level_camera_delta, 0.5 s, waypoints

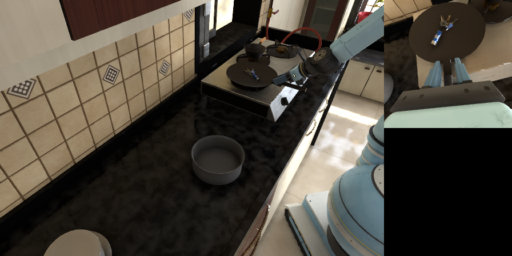R 397 617 1062, -56 66 51, 67 0 74, 34. Camera 825, 0 65 76, 100 0 0

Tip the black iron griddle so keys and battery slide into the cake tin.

R500500501500500500500
